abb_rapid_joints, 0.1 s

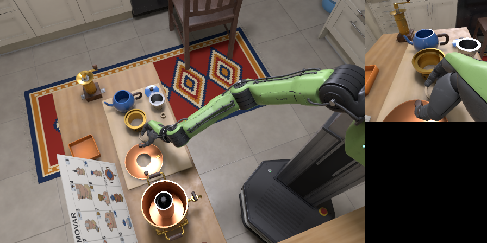R joints 3 45 67 -63 143, 422 -657 86, 57 -28 -77, -59 -80 -14, 27, tips 15 18 124, 15 75 125, 6 44 74, -10 40 66. Torso joints 803. Camera 677 -189 1249, -33 -31 -89, -67 74 -1
MoveAbsJ [2.7,45.2,66.6,-62.5,142.8], vmax, fine, tool0;
g_MoveTo 26.9;
Set_thumb [14.9,17.7,124.1];
Set_index [14.9,75.4,124.9];
Set_middle [6.5,43.8,74.2];
Set_ring [-9.8,40.2,66.1];
Set_torso [803.2];

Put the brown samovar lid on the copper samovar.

MoveAbsJ [3.5,44.7,65.1,-61.7,142.1], vmax, fine, tool0;
g_MoveTo 25.6;
Set_thumb [14.9,19.8,124.1];
Set_index [14.9,73.9,124.9];
Set_middle [6.4,43.8,74.1];
Set_ring [-9.8,39.8,66.0];
